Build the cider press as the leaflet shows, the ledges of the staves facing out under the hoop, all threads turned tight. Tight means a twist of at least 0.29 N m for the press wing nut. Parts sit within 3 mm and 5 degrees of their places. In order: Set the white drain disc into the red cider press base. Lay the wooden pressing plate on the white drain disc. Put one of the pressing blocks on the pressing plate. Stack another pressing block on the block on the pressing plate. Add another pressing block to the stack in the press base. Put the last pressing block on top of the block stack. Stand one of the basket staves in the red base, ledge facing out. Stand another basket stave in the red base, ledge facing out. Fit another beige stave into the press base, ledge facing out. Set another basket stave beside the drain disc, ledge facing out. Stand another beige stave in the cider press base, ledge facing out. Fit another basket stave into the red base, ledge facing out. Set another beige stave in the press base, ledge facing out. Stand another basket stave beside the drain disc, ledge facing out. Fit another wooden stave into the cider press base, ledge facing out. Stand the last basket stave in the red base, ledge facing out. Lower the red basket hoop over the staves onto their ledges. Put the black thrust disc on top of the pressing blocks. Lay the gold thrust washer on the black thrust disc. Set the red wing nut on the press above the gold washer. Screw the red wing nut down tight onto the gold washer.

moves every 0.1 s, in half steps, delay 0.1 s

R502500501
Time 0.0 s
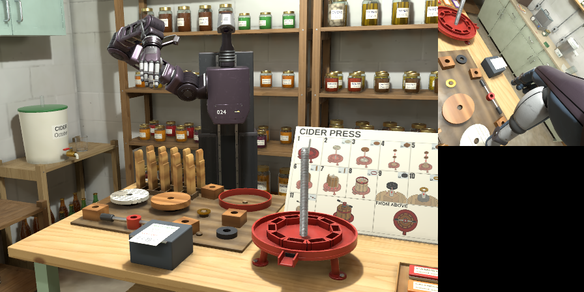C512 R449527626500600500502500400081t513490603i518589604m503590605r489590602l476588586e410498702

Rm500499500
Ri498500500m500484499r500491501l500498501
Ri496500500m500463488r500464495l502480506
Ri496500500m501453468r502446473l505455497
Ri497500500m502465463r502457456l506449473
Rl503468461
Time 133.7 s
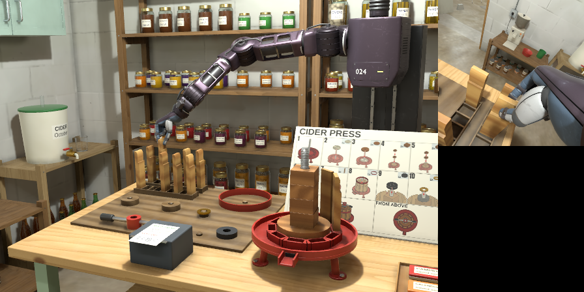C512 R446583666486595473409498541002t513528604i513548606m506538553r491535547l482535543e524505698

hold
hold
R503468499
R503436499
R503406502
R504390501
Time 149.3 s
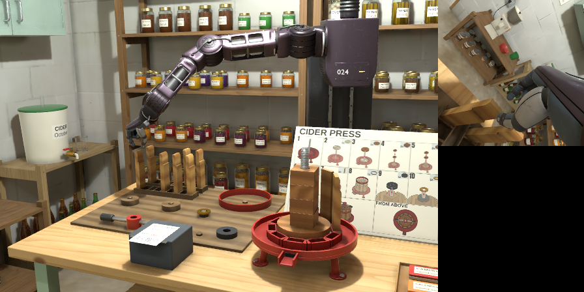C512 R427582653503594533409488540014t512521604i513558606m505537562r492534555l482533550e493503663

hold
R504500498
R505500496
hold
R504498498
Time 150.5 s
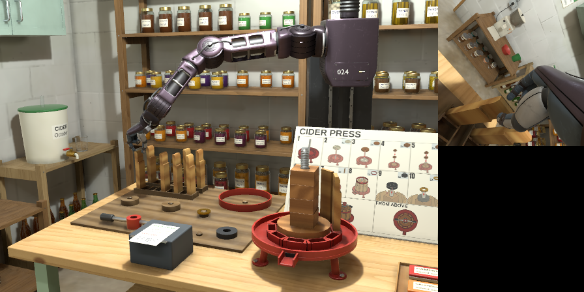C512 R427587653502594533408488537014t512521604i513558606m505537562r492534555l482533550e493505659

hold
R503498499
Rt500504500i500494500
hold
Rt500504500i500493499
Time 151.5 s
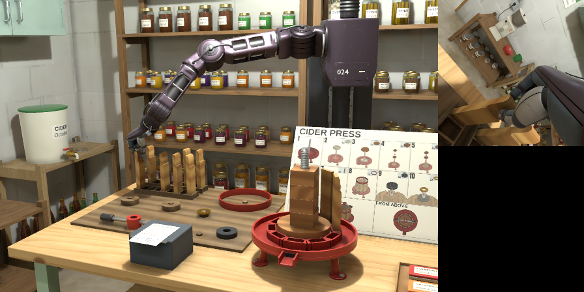C512 R427590653501594533408488537004t513526605i513549606m505537562r492534555l482533550e494507657

Rt501510497i502490496m500500497r500500497l501500498
Rt501511497i502490496
Rm500500497l501500498
Ri501490496m500500497r500500498l500500498
R504494501t501511497r500500498
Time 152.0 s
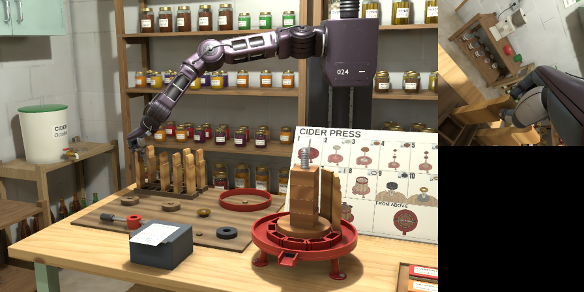C512 R427590653501594533408489537002t513528604i514547605m505537559r492534553l483533548e494507657

R504482501m500500497r500500498l500500498
R504466501
R504460501m500500498r500500498l500501498
R503464499m500500498r500500498
R503478499
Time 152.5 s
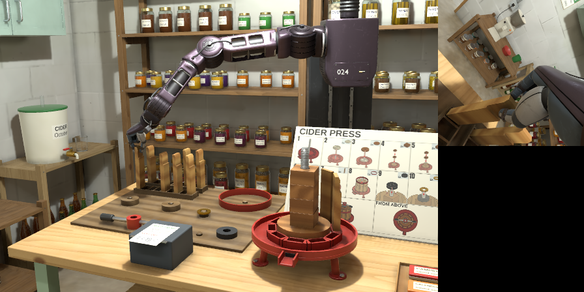C512 R427585653501594533408488537002t512528604i514547605m505537555r492534550l482533545e493504661

R503490499
Rm500501499r500501499l500501499
hold
hold
hold
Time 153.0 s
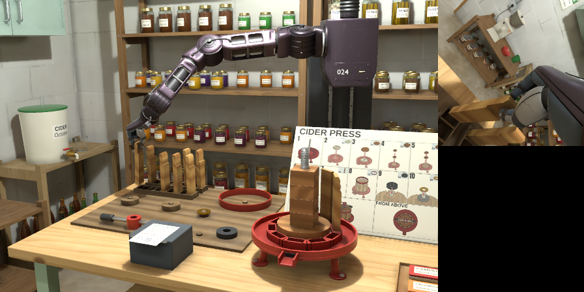C512 R427583653501594533408489537003t512528604i514547605m506538553r492534548l482535543e493503663

Rt502511497r500501499
R503498502
hold
hold
hold
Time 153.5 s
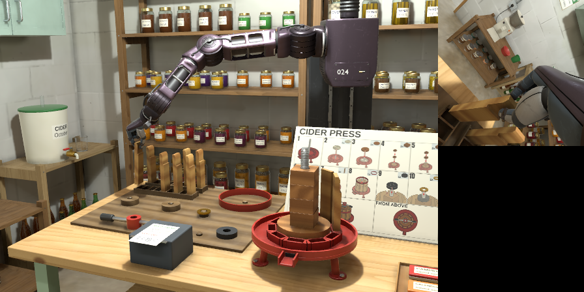C512 R427583653501594533408488537003t513528604i514547605m506538553r492535547l482535543e493503663

R504468498
R509442494497498501500
R534434474489484502500
R563446451479468503500
R586460427471456505500
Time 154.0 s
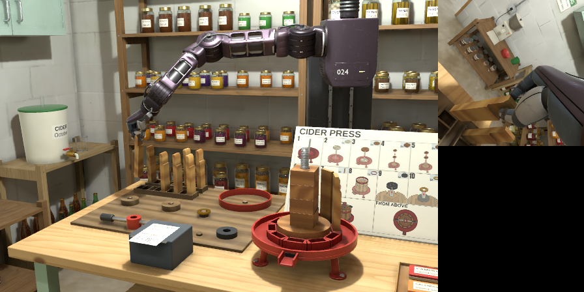C512 R429574651500595530407489534003t513528604i514547605m506538553r492535547l482535543e494499671

R595474416465452506500
R600484412463448505500
R600486412463446505500e518496550
R600486412465448503500e515504539
R600486410468448501500
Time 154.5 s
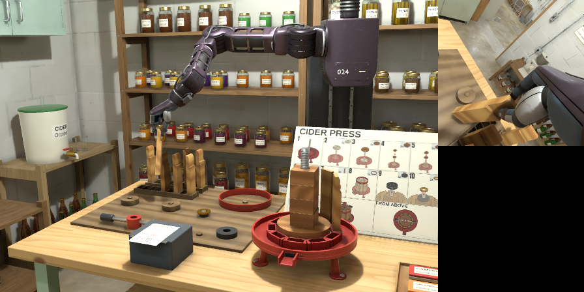C512 R451568631488599501401488496003t513528604i514547605m506538553r492535547l482535543e498494689

R600486410477446499500
R598486409482446498500
R599488407488446497500
R599488407489448498500
R598486409491448499500
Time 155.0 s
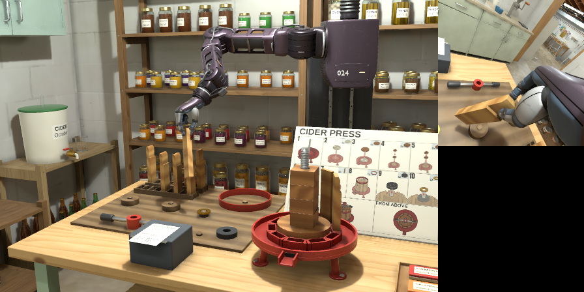C512 R475564608493597477412484456003t513528604i514547605m506538553r492535547l482535543e499495690

R596484408494446501500
R597484406498446503500
R596486408500448507500
R598490409502448516500
R601494408502448523500
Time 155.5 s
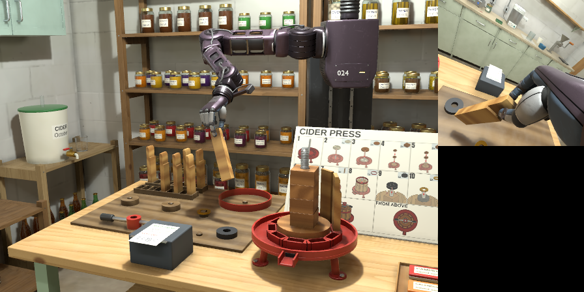C512 R499561586503596473440480422003t513528604i514547605m506538553r492535547l482535543e494498676

R601496408501448527500
R601496408499446531500e498516394
R600498410499446531500
R600498410499448531500
R593510415500452529500t501511496i501491497r499501500
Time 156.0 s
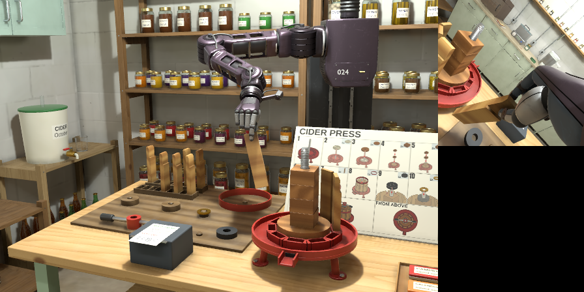C512 R523560563492596473487472405003t513528604i514547605m506538553r492535547l482535543e494502650

R582518425500456526500
R553532456499472516500
R521540485
R503532502
R499516504
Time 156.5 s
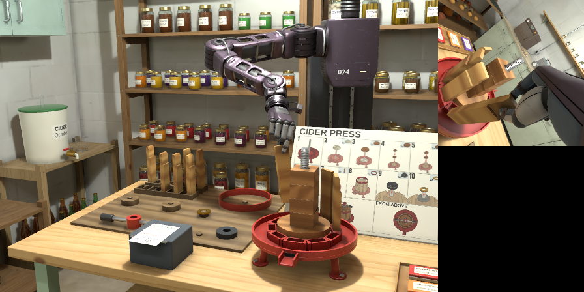C512 R539566547484594470520473406002t513528604i513548605m506538553r491536547l482535543e500507631

R501504503
hold
hold
hold
hold
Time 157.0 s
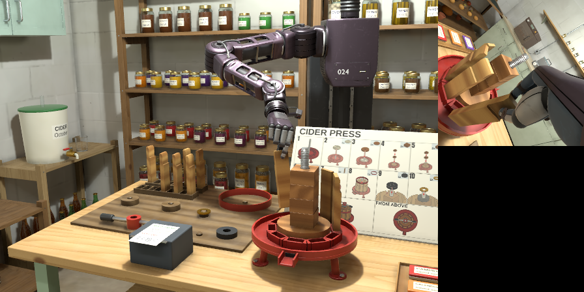C512 R538568548484594470520473406002t513528604i513548605m506538553r491536547l482535543e500508631

hold
R501500503
hold
hold
hold
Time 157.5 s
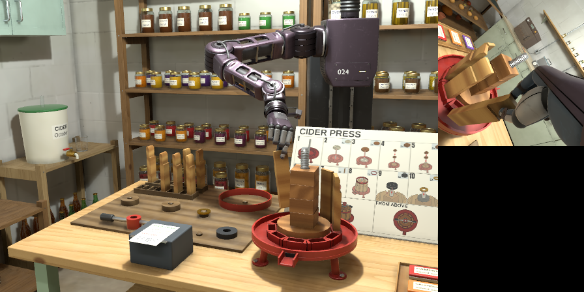C512 R538568548484594470519473406002t513528604i513548605m506538553r491536547l482535543e500508631

R506502487496498499500
R509506472492494497500e508506484
R509510468491494496500e509508482
R508510474491496496500
R506508487
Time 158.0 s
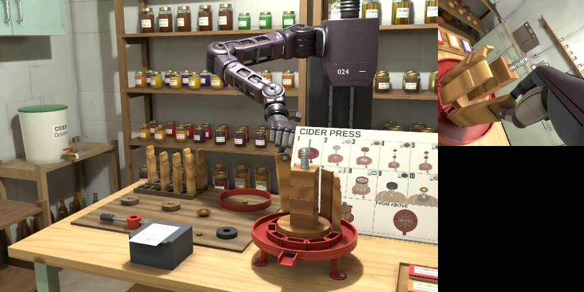C512 R539569543486593466522469407002t513529604i513548605m506538553r491536547l482535543e501509629

R502502497498498499500i502489496
hold
hold
hold
R504504501497500501500
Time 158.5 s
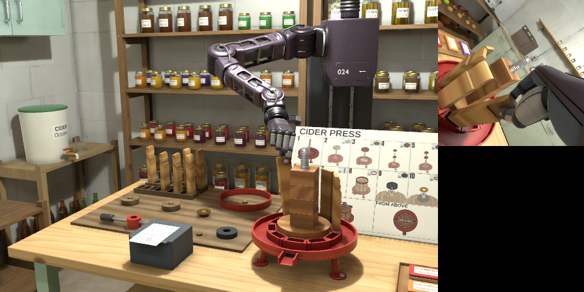C512 R539571542488592464522467408002t513528604i514548605m506538553r491536547l482535543e502510628

R503510502
R499508504
R494502506
R494502506
R501504503
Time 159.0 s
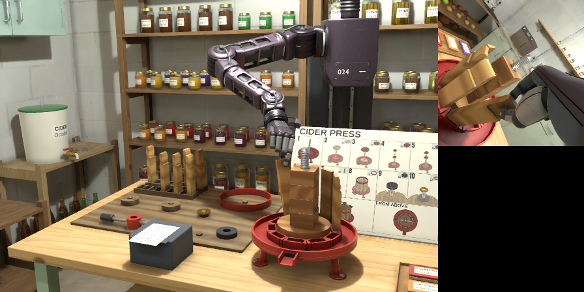C512 R539572542488592462523466409002t513528604i514548605m506538553r491536547l482535543e502511628

R509506494505502503500
R514504485511502509500
R518500480512502510500
R517500485512500510500
R511500490
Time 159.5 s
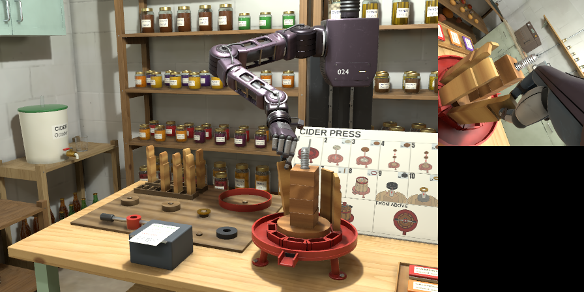C512 R540574540483593468523472407002t513528604i514548605m506538553r491536547l482535543e504511624

hold
R502498501
hold
hold
R509502494508500505500
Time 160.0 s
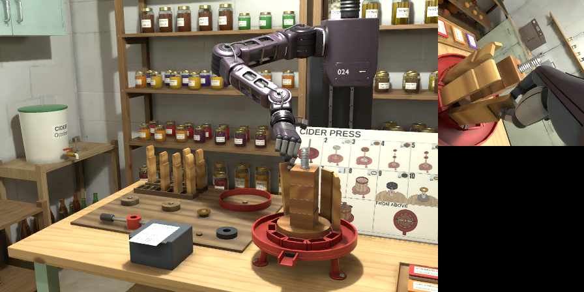C512 R541574539481594471524475406002t513528604i514548605m506538553r491536547l482535543e505510621

R517508485514500512500
R520510480517500514500
R519510482516500513500
R512504489509500508500
Rt500507498i501492497
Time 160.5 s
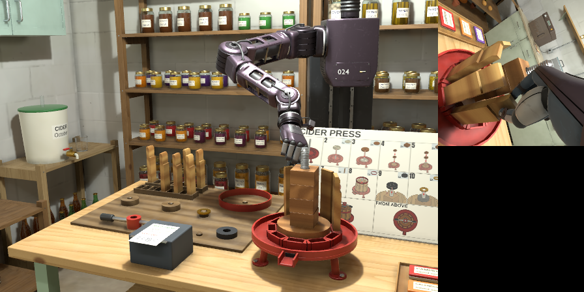C512 R544576536474595480525487404002t513528604i514548605m506538553r491536547l482535543e510508614

Rt500502499i500497499
R502498504500500500500t500499500i500501500
Rt500497500i500503500
Rt501496500i500505500
hold
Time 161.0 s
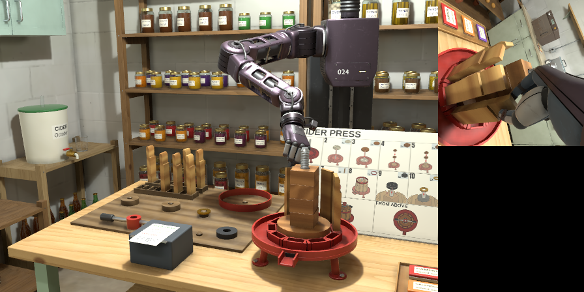C512 R544576535472594482525489404005t513526604i513550605m506538553r491536547l482535543e511508612

Rt500499500i499504500m500499502r500499502l500499502
Rt499499500i499503500m500499503r500498503l501498503
R502496501m500499506r501497504
R502474501m500500504r500499505l501498503
R501448503t500498500i500502500e492468505
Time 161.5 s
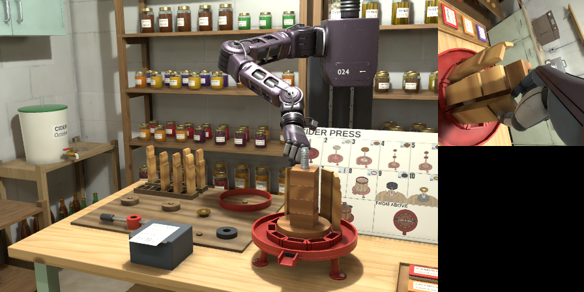C512 R544576535472594482526489404010t513523604i513556605m506537556r491534550l482533546e511508612

R492422512501506498500m500500502r500501503e482454517
R480418527502512494500r500500502l500500501e471454534
R453444560503526485500m500500502l500500501e455472566
R429478590501540479500m500500502
R414500606500550478500l500500501
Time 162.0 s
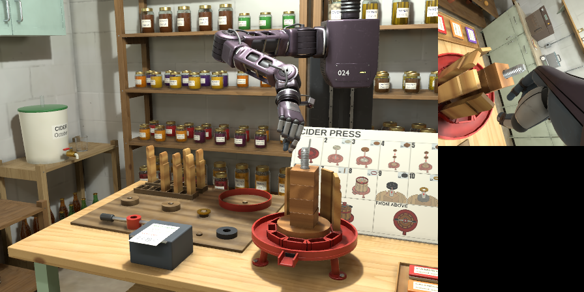C512 R540561540475596485517489402013t513522604i513558605m506537560r492534555l482532548e505499619

R412510610499552480500
R415514609496550481500l500501501
R416516607496550481500
R413516611498552482500
R415514609498552482500
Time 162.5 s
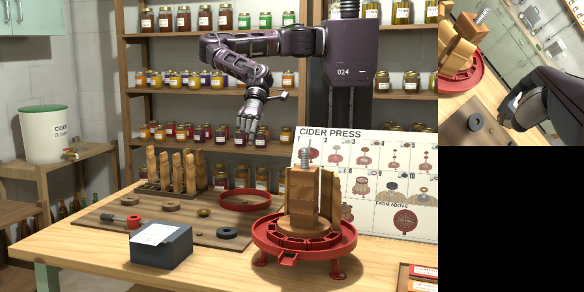C512 R518563567488599490472487405013t513521604i513558605m506537562r492534555l482533550e494501648

R416514607497550483500
R414516606497550483500
R415516609497550486500
R416516607498550489500
R416516607500550493500
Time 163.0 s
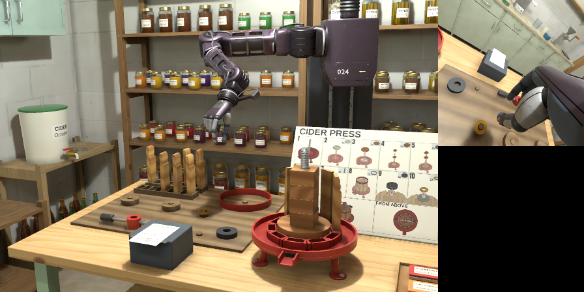C512 R496567594499599489433491426013t513521604i513558605m506537562r492534555l482533550e495499676

R416514607501550496500
R417514606501550498500
R417516606501550498500
R416516607501552498500e528518559
R417514606503552499500e525522552
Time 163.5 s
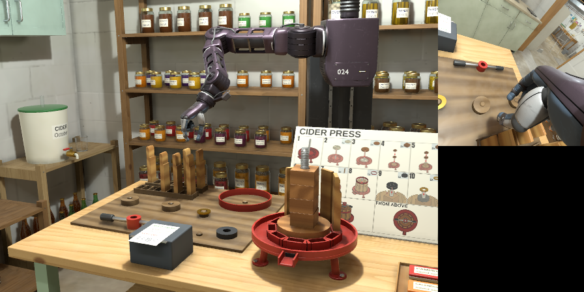C512 R475571621499599489408495462013t513521604i513558605m506537562r492534555l482533550e501495694

R417514606503550499500e521516538
R415514605504550498500e512500522
R415514605504550498500e507500512
R416514603507550497500e498500499
R416516603511550498500e489502483
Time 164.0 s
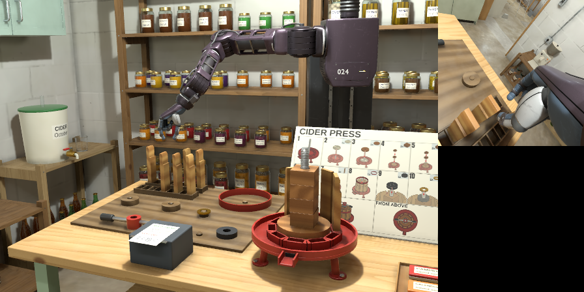C512 R453575648497600492400498505013t513521604i513558605m506537562r492534555l482533550e506498703

R420518596511546498500
R438526577511536498500
R458532549508526498500
R481524521
R494508506502504501500
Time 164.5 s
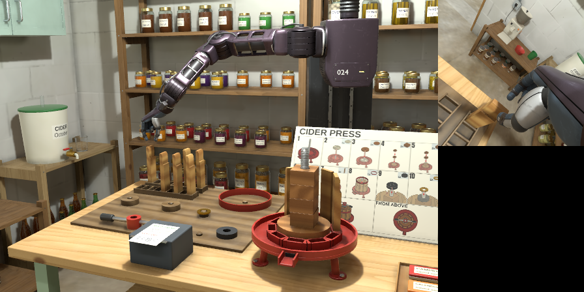C512 R436581670499600500408499538013t513521604i513558605m506537562r492534555l482533550e502499698

hold
hold
R502498497
hold
hold
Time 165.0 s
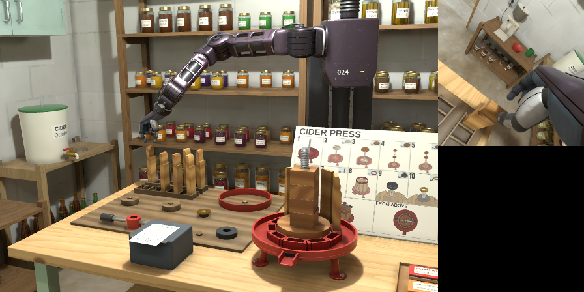C512 R435582671499600500408498540013t513521604i513558605m506537562r492534555l482533550e502500697

R504500493
R503500492
hold
R502500497
hold
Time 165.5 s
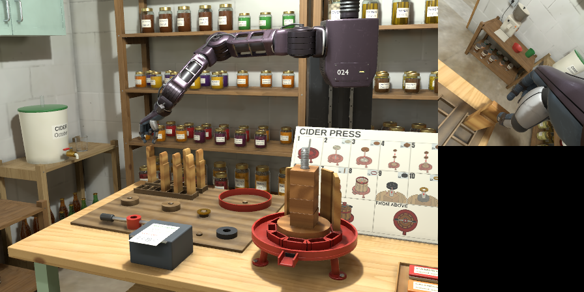C512 R435582670499600501408498540013t513521604i513558605m506537562r492534555l482533550e502500696

hold
R503514499
R503530499
R503538499
R502534497
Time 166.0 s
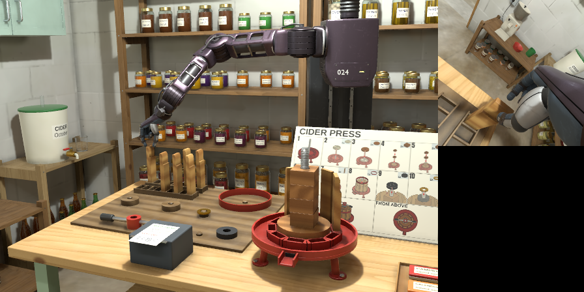C512 R435586671499600501408499540013t513521604i513558605m506537562r492534555l482533550e501501695

R504520498
R503506499
hold
Rt500503500i500496500
hold
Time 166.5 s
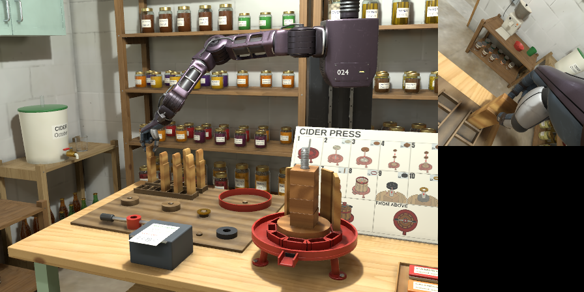C512 R435590671499600501408498540013t513521604i513558605m506537562r492534555l482533550e500503693

R502498497i500495500
Rt500503501i500495500
Ri501495500m499500501
Rt500503500i501495500
Rt500505500i501495500
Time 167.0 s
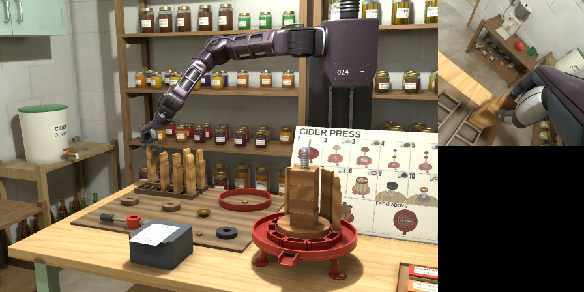C512 R435590671499600501408498540005t513526605i513550605m505536562r492534555l482533550e500503692

Rt500505500i500495500
Rt500504499i500497499
Rt501508497i501492496m500500498r500500499l500500499
Rt501512495i502488494m501500497r500500497l501500498
hold
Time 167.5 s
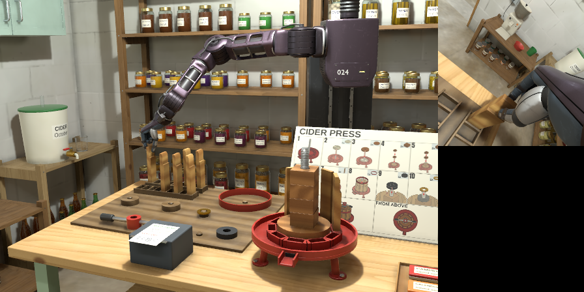C512 R435590671499600501408498540002t513528605i513548605m505537562r492534555l482533549e500503692

Rt501512496i502489496m500500497l501501498
Rm500500497r500500498l501500498
R503496499r500500498l500500498
R503482499m500500497r500500498l500500498
R503468499
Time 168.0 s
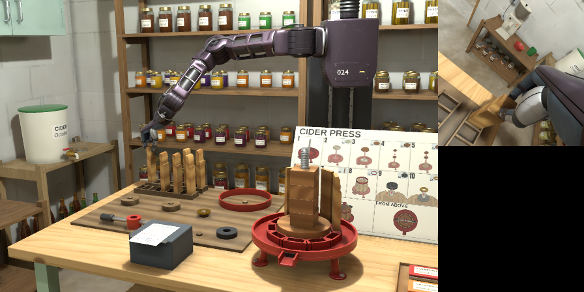C512 R435590671499600501408498540002t513528604i514548605m505537557r492534551l482533546e500503693

R504462498m500500497r500500498l500500498
R504464498
R504476498
Rm500501498r500501499l500501499
hold
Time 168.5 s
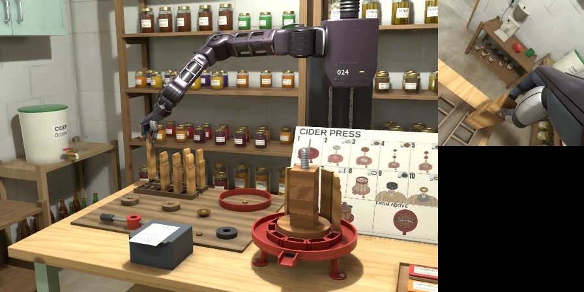C512 R435582671499600501408498540002t512528604i514548605m505537554r492533549l482533544e501500696

hold
hold
Rr500501499l500501499
R503498499
hold
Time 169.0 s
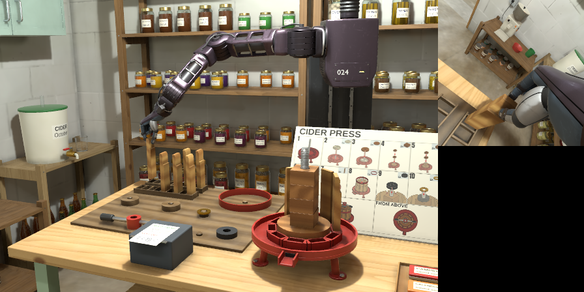C512 R435583671499600501408498540002t512528604i514548605m505538553r492535548l482535543e501500696

hold
R507468493500496500500e506494513
R513436484500492500500e515482529
R520402473501486503500
R526388464501480503500
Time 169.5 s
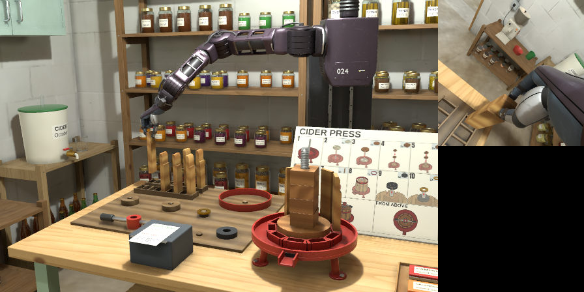C512 R436577669499600501407499538002t512528604i514548605m505538553r492535547l482535542e503498699

R528380456501474503500
R535386446499468502500
R548410426498458503500
R561440406498446503500e513484513
R568470392497436505500e503498502
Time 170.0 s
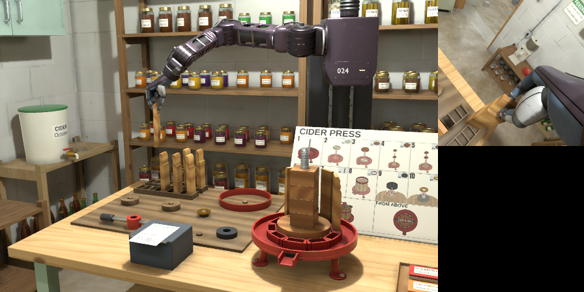C512 R445549656495600499401495510002t512528604i514548605m505538553r492535547l482535542e509488707

R570490388495434504500e496506495
R573498388496432502500e488506485
R574502386496432502500
R575504384495432504500
R575508384493432503500t503512496r499501499
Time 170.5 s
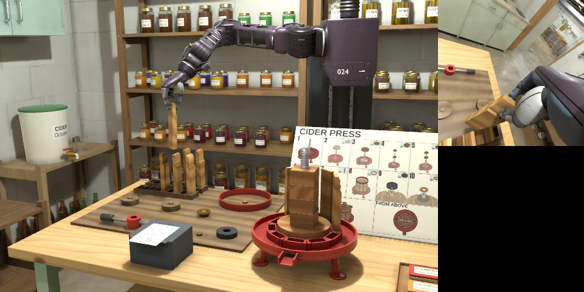C512 R462547628494600494411492455002t512528604i514548605m505538553r492535547l482535542e508488705

R574514386494434501500
R574520386493432500500
R572522387493434500500
R570524388493434500500e466518428
R570526388493434500500
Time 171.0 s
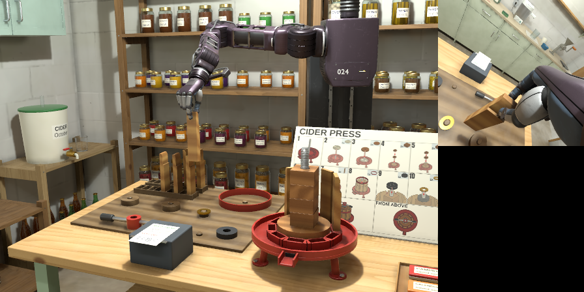C512 R480551601498599486450487415002t514528604i514548605m505538553r491536547l481535542e500489693

R573526388494432498500
R572526389494434498500
R572526387494436498500
R569526387494436498500
R570526388495434497500t501511497
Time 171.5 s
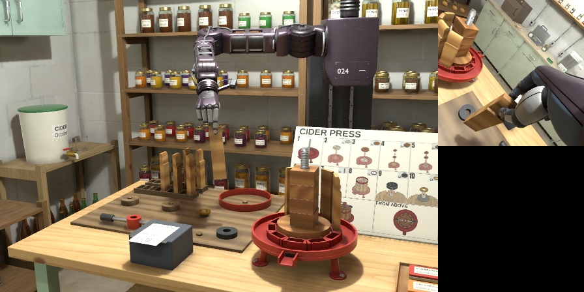C512 R497557573508598484503483401002t514528604i514548605m505538553r491536547l481535542e493496669

R572524387495432497500
R572522389493434496500
R571524391493436496500
R567524398495440497500
R555526419497452498500
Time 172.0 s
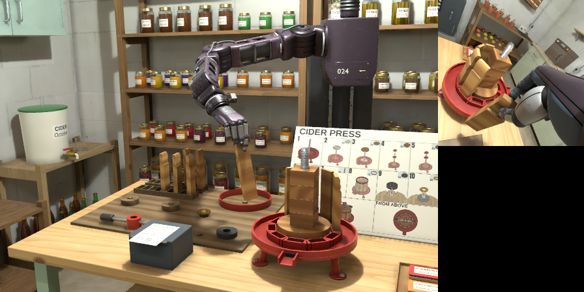C512 R515564546521597488555478419002t513528604i514548605m505538553r491536547l481535542e498509636

R538524446497468498500
R519518474497482501500
R507508493
R503500499
R502498501
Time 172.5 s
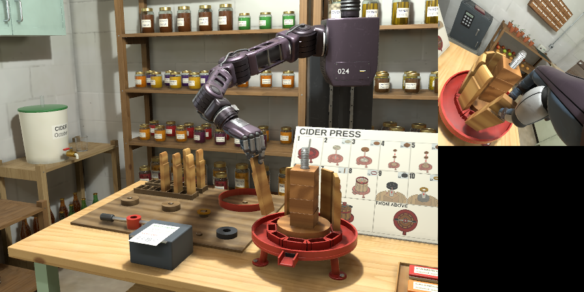C512 R521568536524597491570476433002t513528604i514548605m505538553r491536547l481535542e512517615

hold
hold
hold
hold
R501496506
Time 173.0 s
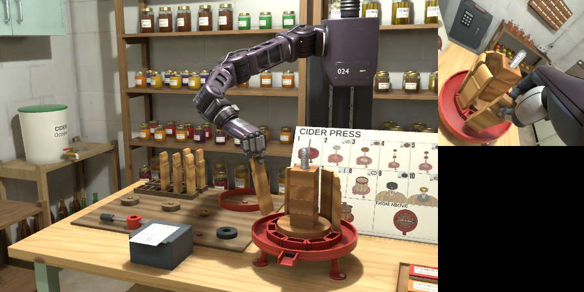C512 R521568535524597491570477433002t513528604i514548605m505538553r491536547l481535542e512517614

R500496507
R501498506
Rt500512496
hold
hold
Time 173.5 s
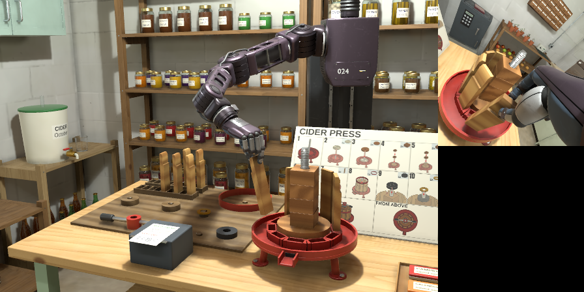C512 R521568536524597491570477433002t513528604i514548605m505538553r491536547l481535542e511517615

R515500491499494497500
R528504483498490496500
R531508478498490496500
R525510483499492497500
R515506491
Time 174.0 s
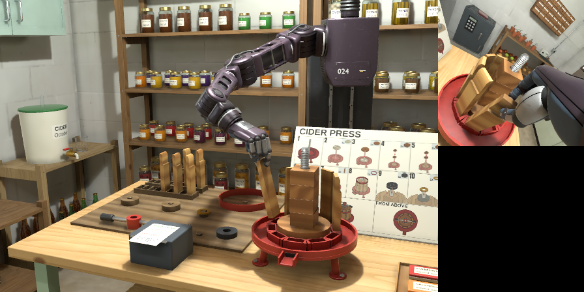C512 R525570532526596492573474437002t512528604i514548605m505538553r491536547l481535542e516518610

R507502500498498499500
hold
hold
hold
R504502501503508499500
